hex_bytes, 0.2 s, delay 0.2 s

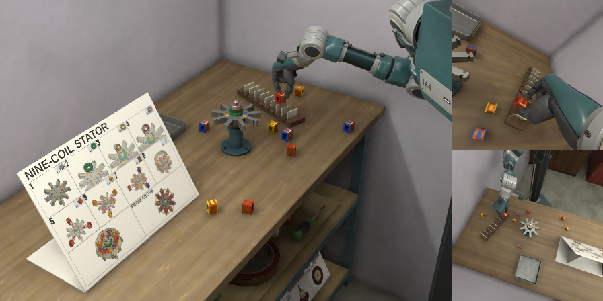R 161 953 1746, -2 100 -2, -58 1 81, 9, tips 15 29 124, 16 62 125, 7 45 63, -10 42 56, -22 42 51. Base. Camera 1858, -1 55 83, 100 1 0

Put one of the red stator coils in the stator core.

9C37F97B08197FF725FFF800800800800800800800800800800800800800800800800800800
